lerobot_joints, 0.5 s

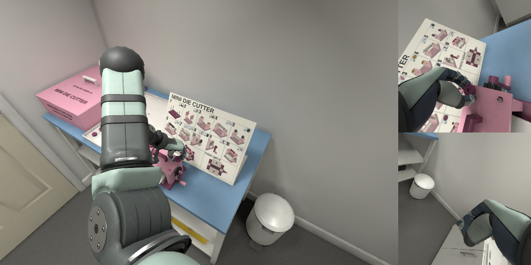R joints 148 23 -52 119 -48 -7 -61, 392 -411 244, -1 0 -100, 94 35 -1, 0, tips 18 37 68, 15 38 104, 5 37 62, -9 34 56. L joints 141 53 -58 110 -48 -2 -79, 296 496 122, -1 1 -100, -97 23 1, 21, tips 14 -23 105, 20 -58 106, 5 -55 105, -9 -34 54. Torso joints 840. Base. Head 54 46. Camera 100 67 754, 41 57 -72, 81 -58 0
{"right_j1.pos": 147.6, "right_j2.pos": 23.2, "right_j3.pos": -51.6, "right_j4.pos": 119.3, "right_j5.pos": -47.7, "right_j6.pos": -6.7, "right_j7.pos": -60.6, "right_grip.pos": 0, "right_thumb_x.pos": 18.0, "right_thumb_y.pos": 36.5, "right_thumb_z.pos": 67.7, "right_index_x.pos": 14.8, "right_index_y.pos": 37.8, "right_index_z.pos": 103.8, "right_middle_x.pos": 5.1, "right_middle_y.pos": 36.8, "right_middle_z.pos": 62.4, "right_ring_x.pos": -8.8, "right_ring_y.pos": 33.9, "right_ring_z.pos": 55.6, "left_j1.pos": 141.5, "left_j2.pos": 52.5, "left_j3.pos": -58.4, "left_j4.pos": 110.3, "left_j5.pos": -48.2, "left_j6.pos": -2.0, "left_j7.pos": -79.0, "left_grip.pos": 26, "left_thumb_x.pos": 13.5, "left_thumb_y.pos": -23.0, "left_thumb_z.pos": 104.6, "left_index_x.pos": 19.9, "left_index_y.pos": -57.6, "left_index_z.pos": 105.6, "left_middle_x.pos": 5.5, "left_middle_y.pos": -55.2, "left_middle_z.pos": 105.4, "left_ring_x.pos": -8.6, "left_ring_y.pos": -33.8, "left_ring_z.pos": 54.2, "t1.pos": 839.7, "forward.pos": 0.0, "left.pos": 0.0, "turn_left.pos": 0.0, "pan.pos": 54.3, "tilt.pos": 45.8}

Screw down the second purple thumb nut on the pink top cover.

{"right_j1.pos": 147.7, "right_j2.pos": 23.3, "right_j3.pos": -51.8, "right_j4.pos": 119.5, "right_j5.pos": -47.8, "right_j6.pos": -6.7, "right_j7.pos": -60.8, "right_grip.pos": 0, "right_thumb_x.pos": 18.6, "right_thumb_y.pos": 36.7, "right_thumb_z.pos": 67.2, "right_index_x.pos": 14.2, "right_index_y.pos": 39.1, "right_index_z.pos": 104.1, "right_middle_x.pos": 5.1, "right_middle_y.pos": 36.8, "right_middle_z.pos": 62.2, "right_ring_x.pos": -8.8, "right_ring_y.pos": 33.9, "right_ring_z.pos": 55.5, "left_j1.pos": 126.0, "left_j2.pos": 53.6, "left_j3.pos": -46.2, "left_j4.pos": 84.8, "left_j5.pos": -56.6, "left_j6.pos": -43.0, "left_j7.pos": -105.7, "left_grip.pos": 6, "left_thumb_x.pos": 12.4, "left_thumb_y.pos": -32.0, "left_thumb_z.pos": 102.3, "left_index_x.pos": 18.8, "left_index_y.pos": -51.4, "left_index_z.pos": 104.2, "left_middle_x.pos": 5.5, "left_middle_y.pos": -49.2, "left_middle_z.pos": 103.4, "left_ring_x.pos": -8.7, "left_ring_y.pos": -33.8, "left_ring_z.pos": 50.9, "t1.pos": 839.9, "forward.pos": 0.0, "left.pos": 0.0, "turn_left.pos": 0.0, "pan.pos": 54.2, "tilt.pos": 45.8}
